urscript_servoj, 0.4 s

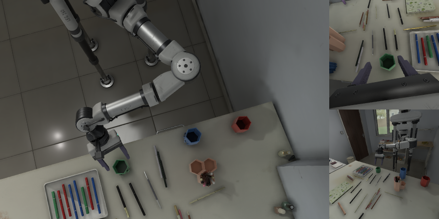R joints -26 89 99 122 137 92 -102, 722 -223 110, 67 4 -74, 6 -100 -1, 74. Torso joints 601. Camera 832 -70 1258, -17 8 -98, 45 89 -1
servoj([-0.4532, 1.5541, 1.7195, 2.1339, 2.3909, 1.6051, -1.7736])
rq_move(83)
set_torso([0.601])

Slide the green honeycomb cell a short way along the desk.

servoj([-0.4338, 1.5007, 1.8007, 2.0813, 2.4760, 1.5520, -1.7863])
